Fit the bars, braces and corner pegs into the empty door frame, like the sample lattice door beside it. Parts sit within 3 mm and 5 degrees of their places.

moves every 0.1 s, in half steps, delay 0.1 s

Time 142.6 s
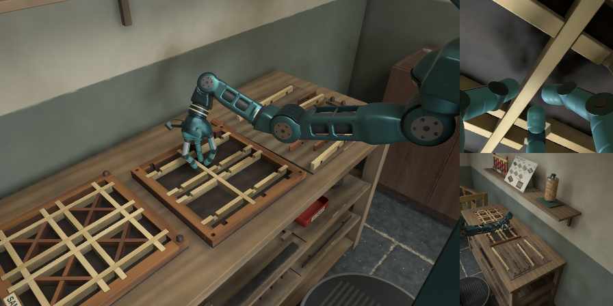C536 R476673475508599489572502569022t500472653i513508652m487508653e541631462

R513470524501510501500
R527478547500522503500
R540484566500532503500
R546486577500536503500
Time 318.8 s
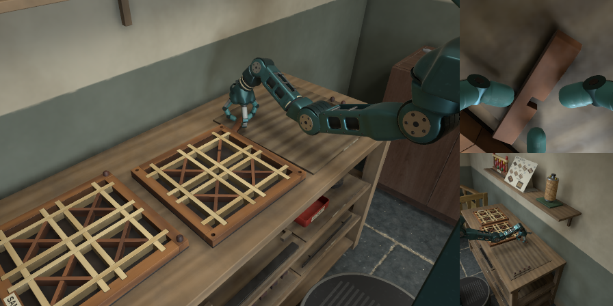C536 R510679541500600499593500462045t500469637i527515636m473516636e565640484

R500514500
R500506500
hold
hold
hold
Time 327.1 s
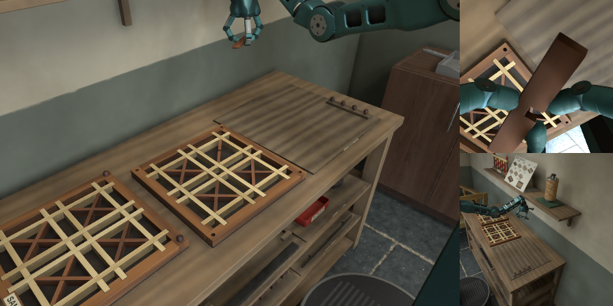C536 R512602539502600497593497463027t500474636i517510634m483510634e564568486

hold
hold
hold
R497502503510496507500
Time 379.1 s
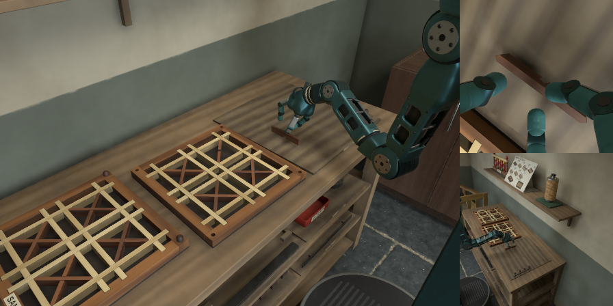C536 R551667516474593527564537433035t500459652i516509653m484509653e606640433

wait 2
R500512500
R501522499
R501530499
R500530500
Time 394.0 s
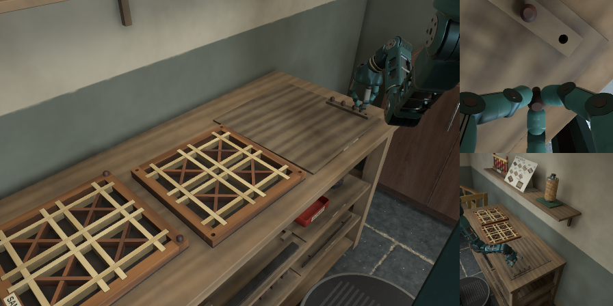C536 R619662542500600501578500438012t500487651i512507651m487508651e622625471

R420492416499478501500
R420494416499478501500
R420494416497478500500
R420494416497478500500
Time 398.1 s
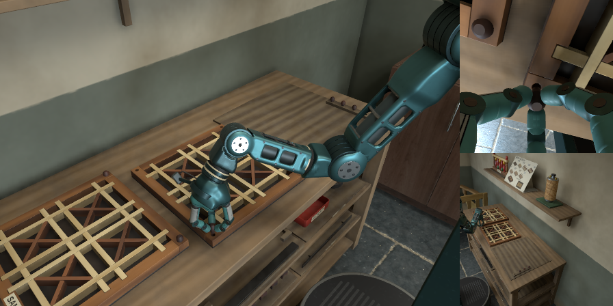C536 R488667401499600500583500556012t500487651i512507651m487508651e566628418

R500508500i477488484
R500508500i477489484
R500510500i477489484
R500508500i477489484
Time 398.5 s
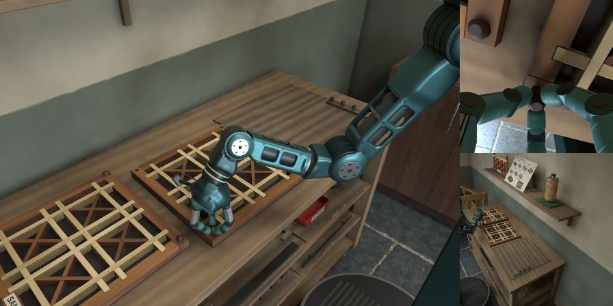C536 R488669402500600500583500556012t500487651i512507651m487508651e567628418

Ri477489484
Ri477489484
Ri477489484
Ri477489484
R500504500i477489484
R500508500i477489484
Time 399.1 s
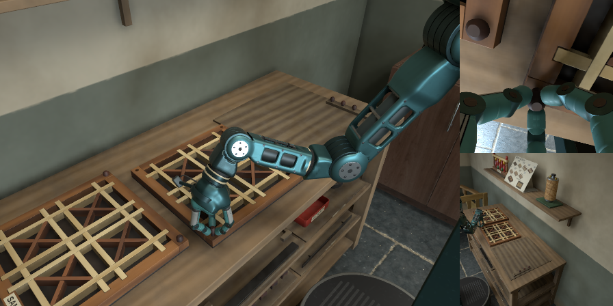C536 R488670401500600500583500556012t500487651i512507651m487508651e567628418

R500510500i477489484
R500510500i477489484
R500508500i477489484
Ri477489484
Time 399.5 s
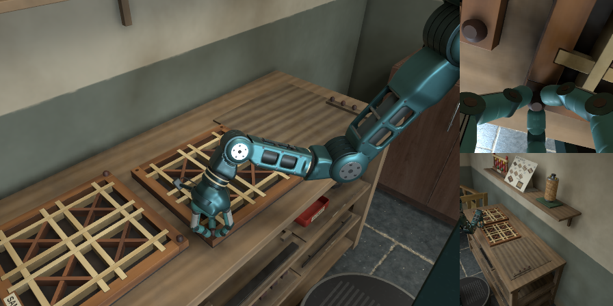C536 R488672401500600500583500556012t500487651i512507651m487508651e567628418

Ri477489484
Ri476489484
Ri476489484
Rt500490500i506503499m494503499
Rt500491498
Ri506504499
Rt500495499i508505500m492505500
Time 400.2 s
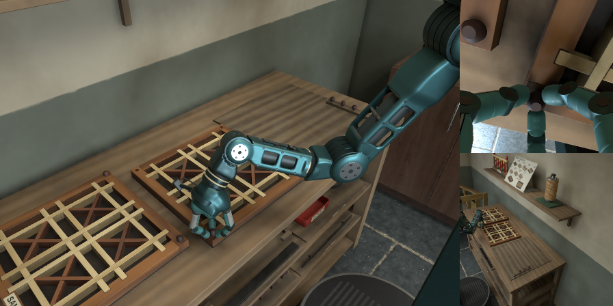C536 R488672401500600500583500556019t500481650i514508650m485509650e567628418

Rt500499502i504502502m497502502
Rt500501503i501501502m500500502
Rm502499502
Ri498499501
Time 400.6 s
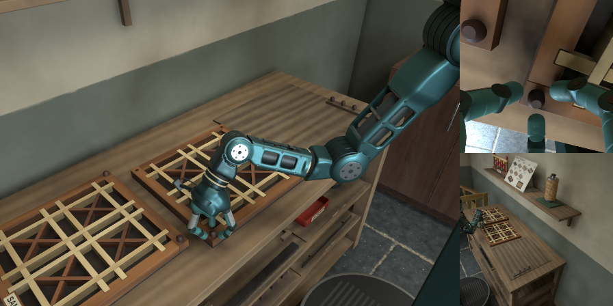C536 R488672401500600500583500556031t500477651i521512651m479512651e567628418

hold
hold
hold
R501490501
R504480504500502500500
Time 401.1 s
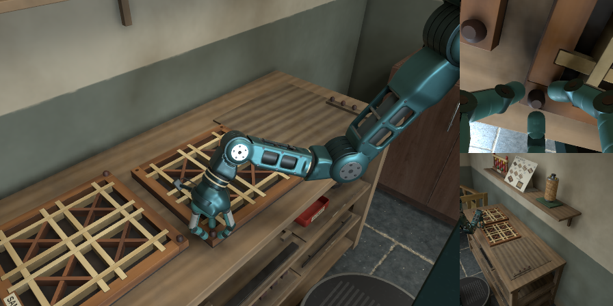C536 R488672401500600500583500556027t500479652i519511652m481511652e567628418

R520478525500508500500
R542484549500514500500
R560486571500522500500
R568488582500526500500
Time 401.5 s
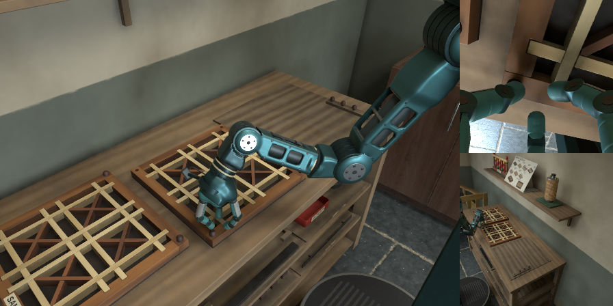C536 R494668408499600500587501550027t500479652i519511652m481511652e571631420

R571490587501526499500
R571492587500526497500
R571492587500526497500
R571494587501528499500
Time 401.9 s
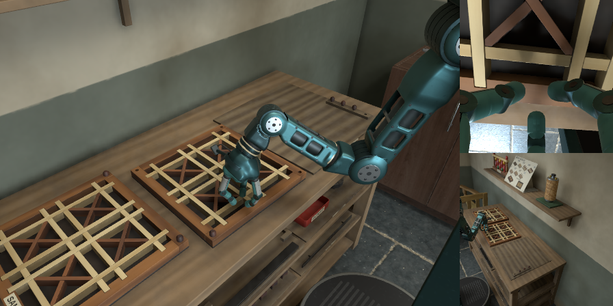C536 R509666426499600500595501532027t500479652i519511652m481511652e584636425

R571494587501528499500
R573494586501526499500
R573494586501526499500
R571496587501526499500
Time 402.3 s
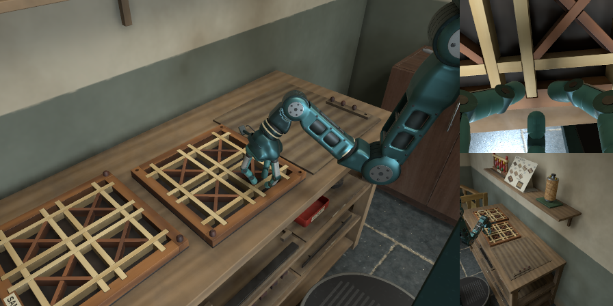C536 R524664444499600500599501513027t500479652i519511652m481511652e595639428

R571496587501526499500
R571496587501526499500
R571496587500528500500
R573498589501528499500
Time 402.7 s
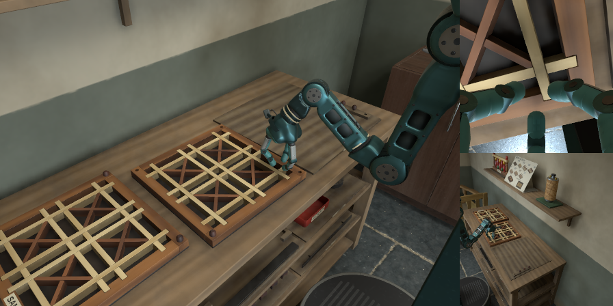C536 R539663463499600500600501494027t500479652i519511652m481511652e603640429

R573496589501526499500
R571496587501526499500
R571498587501526499500
R571500587501526499500
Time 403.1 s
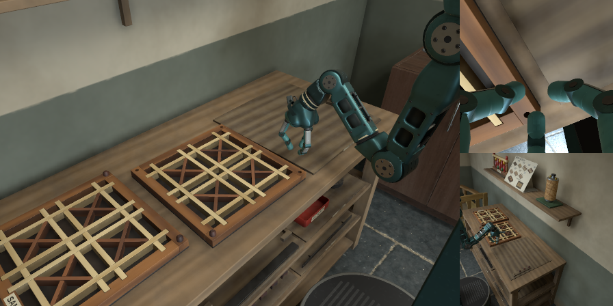C536 R554663481499600500597501474027t500479652i519511652m481511652e605640431

R571498587501528499500
R571498587501528499500
R571500587501526499500
R571500587501526499500
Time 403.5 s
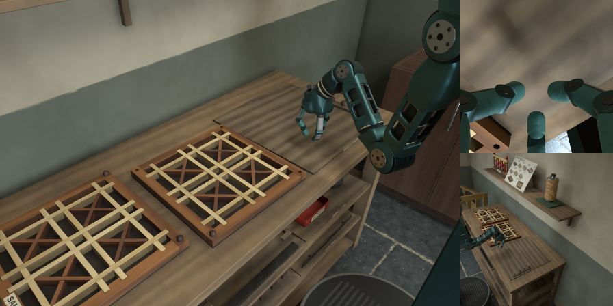C536 R570662499499600500590501456027t500479652i519511652m481511652e606639438

R571500587501526499500
R571500587501528499500
R571500587501528499500
R571500587501526499500
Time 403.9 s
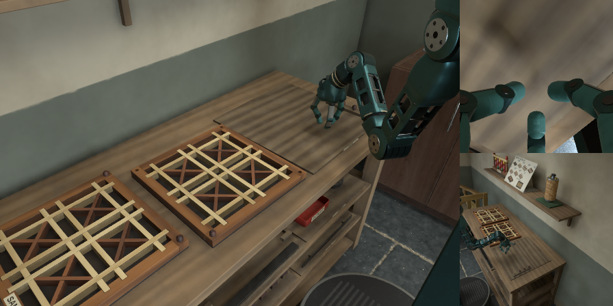C536 R585663518500600500579500439027t500479652i519511652m481511652e607637448

R571502587500526500500
R573504586500526500500
R573502586501528499500
R571502587501528499500
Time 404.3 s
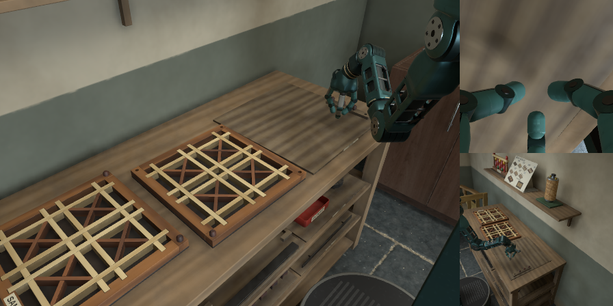C536 R600663536499600499566500425027t500479652i519511652m481511652e611632461

R571504587501526499500
R570506586501526499500
R561506575503522500500
R550506561503518500500
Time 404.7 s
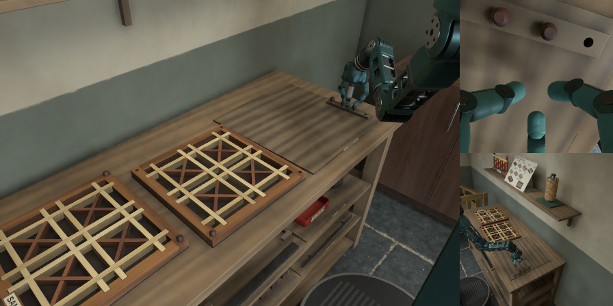C536 R615664554500600499550499414027t500479652i519511652m481511652e616624474

R536506543501514499500
R525504529501510499500
R512502514
R503502506
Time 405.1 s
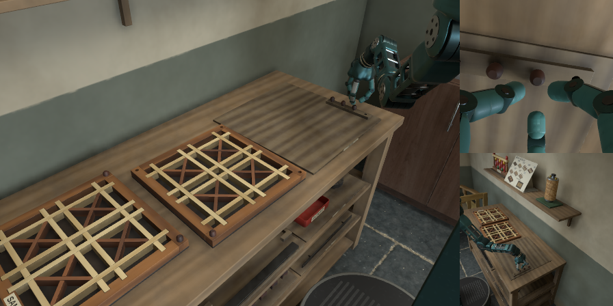C536 R622665562500600499542500409027t500479652i519511652m481511652e620617482

hold
hold
R503510503
R506522506
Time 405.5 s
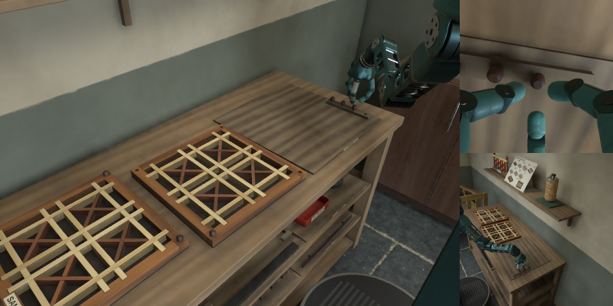C536 R622666563500600500543500410027t500479652i519511652m481511652e620617482

R506528506
R503528503
R501524501
R500518500
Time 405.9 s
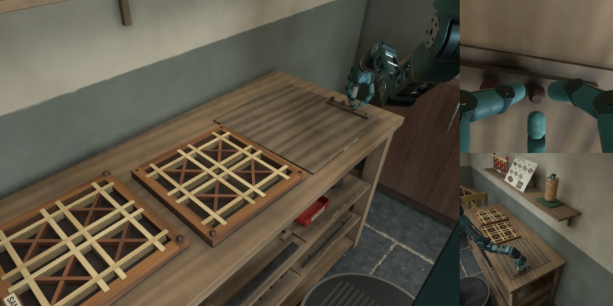C536 R623671564500600500543500410027t500479652i519511652m481511652e621616483

R500508500
hold
hold
Rt500505500i496498500m504498500
hold
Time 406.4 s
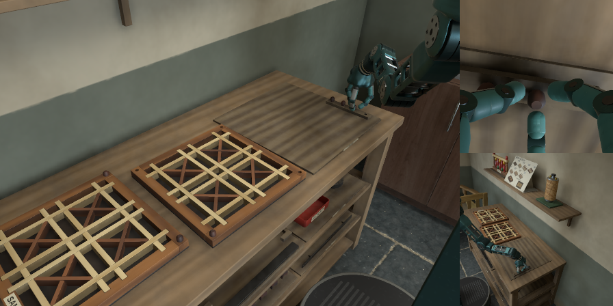C536 R623673564500600500543500410027t500479652i519511652m481511652e621616483

Rt500505500i496498500
R499498499t500504500i496498500m504498500
R499492499i496498500m504498500
R500484500t500501500i499499500m501500500
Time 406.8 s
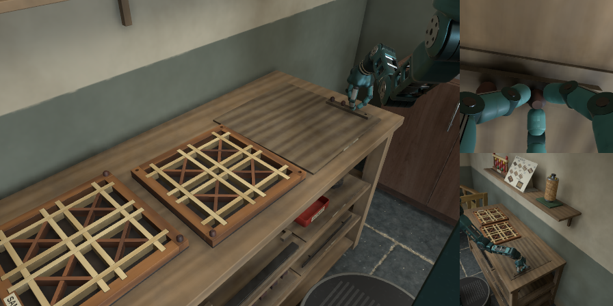C536 R623673564500600500543500410016t500485653i514508653m485509652e621616482

R500474500t500508496i489494494m510494494
R500466500t500515491i481489487m519489487
R500468500t500516491i481489487
R500474500t500514492i482490488m518490489
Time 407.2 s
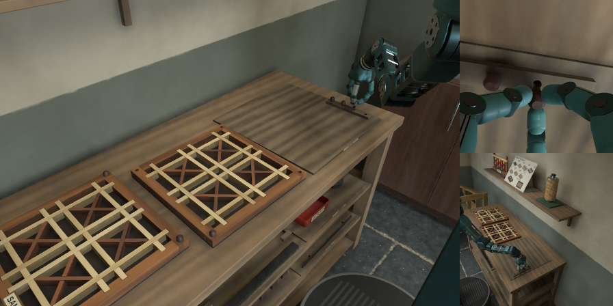C536 R623667564500600500543500410012t500487651i512507651m487508651e621616483

R500484500500502500500t500515492i480489487m520488487
Rt500516491i479488486m521488486
hold
hold
R488492483500494500500
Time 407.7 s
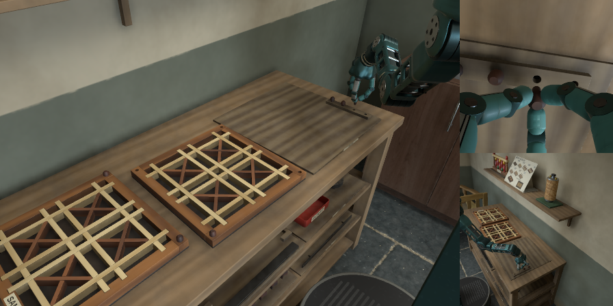C536 R623665564500600500542500409012t500487651i512507651m487508651e621616483

R474484461500488500500
R456480436500482500500
R443482418500476500500
R436484408500472500500
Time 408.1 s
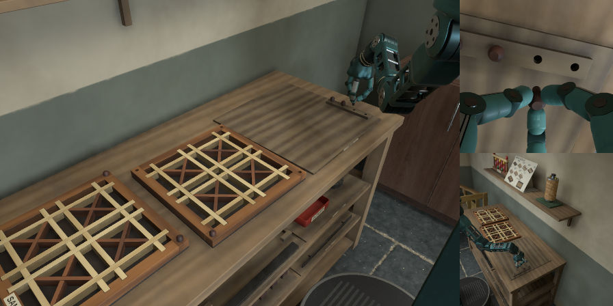C536 R618662557500600501548501413012t500487651i512507651m487508651e619621477

R434488407497472500500
R434492407497472500500
R436494408497472500500
R436496408497472500500
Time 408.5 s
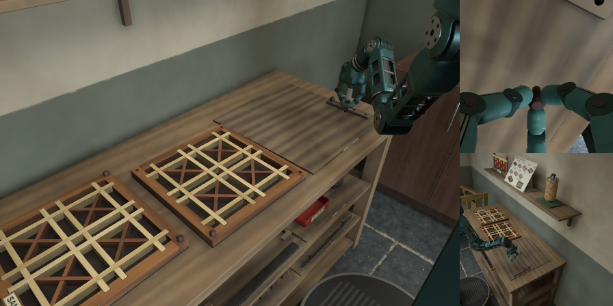C536 R605659537500600501565500424012t500487651i512507651m487508651e613630464

R434496407499472501500
R434500407499472501500
R434502407499472501500
R434504407497472500500
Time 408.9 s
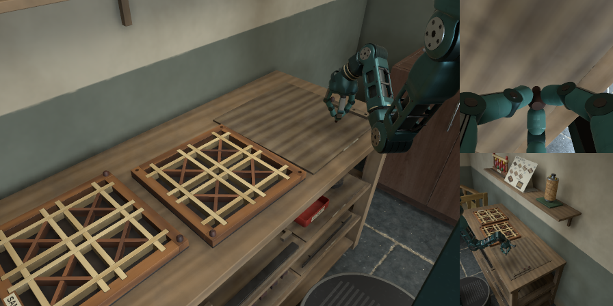C536 R591658518500600501579500438012t500487651i512507651m487508651e609636451

R436504408497474500500
R436506408500474500500
R436508408499474501500
R436512408499472501500
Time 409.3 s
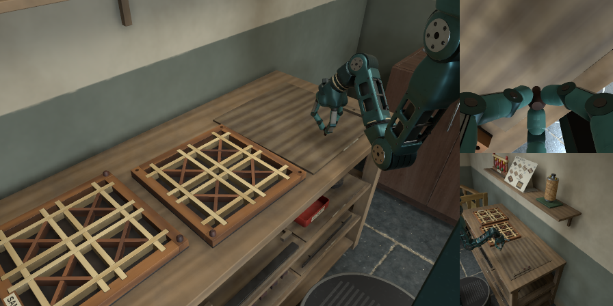C536 R578659499501600501589500455012t500487651i512507651m487508651e607639438

R436514411499472501500
R436516411499472501500
R439518411499474501500
R444518422499478501500
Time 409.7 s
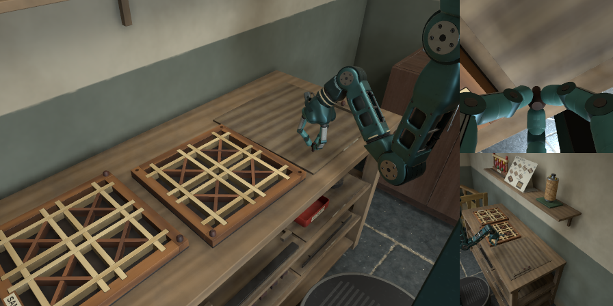C536 R564662479500600501597500474012t500487651i512507651m487508651e609641427

R456518436499482501500
R468516455499486501500
R480516472500492500500
R490510488500496500500
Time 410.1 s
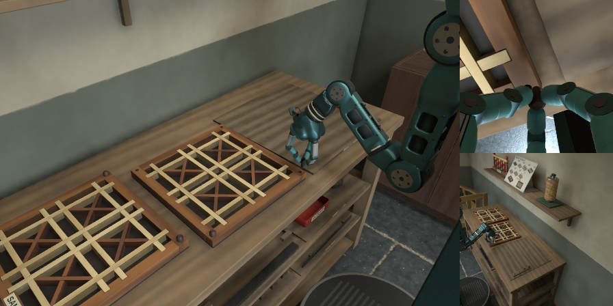C536 R555665466500600501599500488012t500487651i512507651m487508651e612641422

R497504494
hold
R500498500499500501500
hold
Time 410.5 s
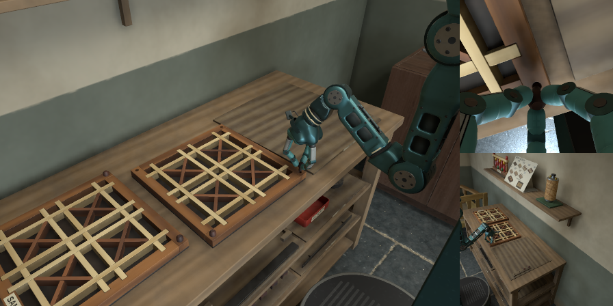C536 R553667464500600501599500490012t500487651i512507651m487508651e613641422

hold
R500504500
R500506500
R500508500
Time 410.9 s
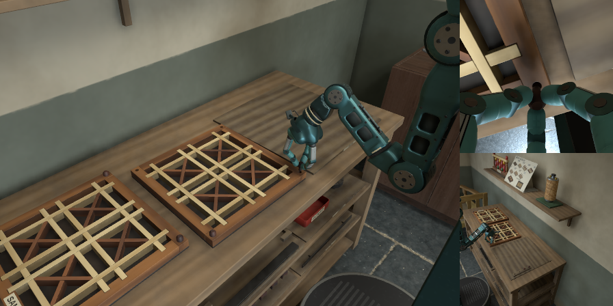C536 R553667464500600500599500489012t500487651i512507651m487508651e613641422

R500508500
R500510500
R501510501
hold
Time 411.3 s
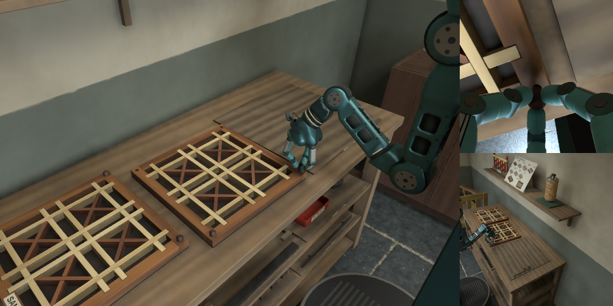C536 R553669464500600500599500489012t500487651i512507651m487508651e614641421

R500502500
hold
hold
R500504500
R500510500
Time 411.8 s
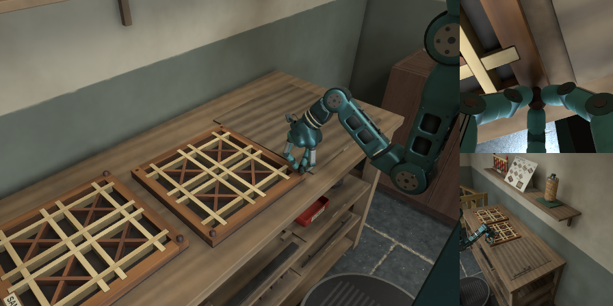C536 R553669464500600500599500489012t500487651i512507651m487508651e614641421

R500512500
R500510500
R500506500
hold
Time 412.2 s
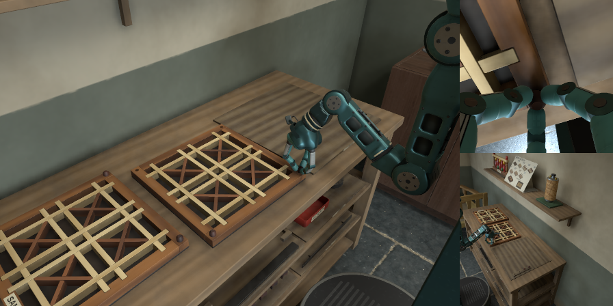C536 R553672464500600500599500490012t500487651i512507651m487508651e615641420

hold
Rt500498499i497498497m503498497
Rt500490499i506504499m494503499
Rt500492498
Rt500491498i506504499m494504499
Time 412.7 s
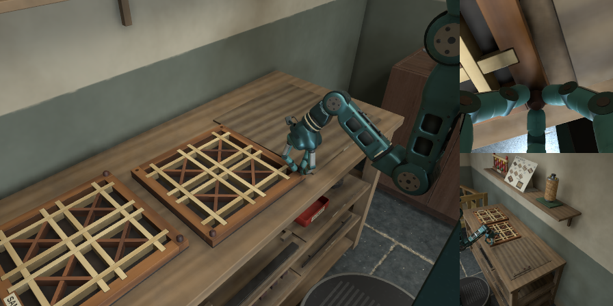C536 R553672464500600500599500489019t500482650i514508650m485509650e615641420

Rt500498501i505503501m496502501
Rt500500503i502501502m499501502
Rt500502503i500500502
Rm501499502
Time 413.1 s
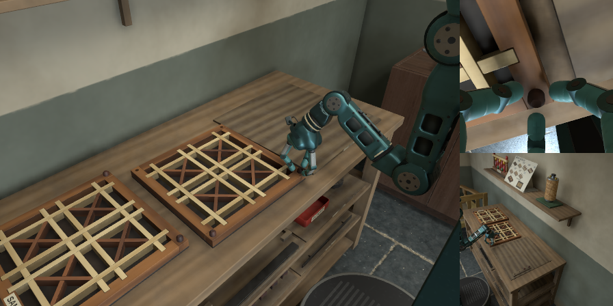C536 R553672464500600500599500489029t500477652i520512651m480512651e615641420

hold
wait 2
R500490500
R502480504
R515478528500506500500
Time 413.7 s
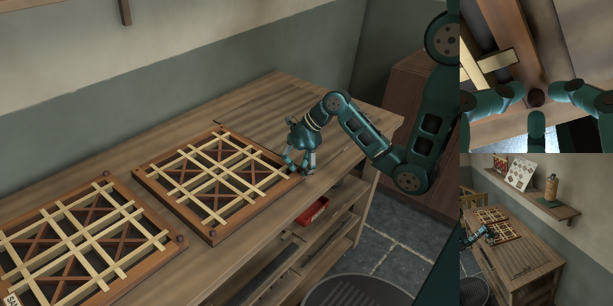C536 R553671464500600500599500490027t500478652i519511652m481511653e614641420

R530480553500510500500
R544482578500514500500
R550484592500516500500
R553486598501518499500
